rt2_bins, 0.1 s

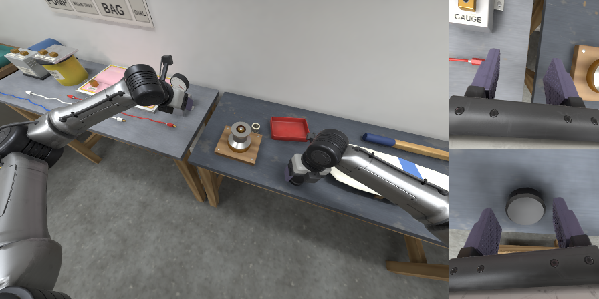R 513 -137 33, 0 0 -100, 29 -96 0, 66. L 576 322 157, 62 -1 -78, -1 -100 1, 56. Base. Head 21 57. Camera 225 25 530, 50 19 -84, 36 -93 0

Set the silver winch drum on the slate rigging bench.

0 130 136 143 134 123 133 1 128 128 128 128 128 128 103 128 128 128 128 128
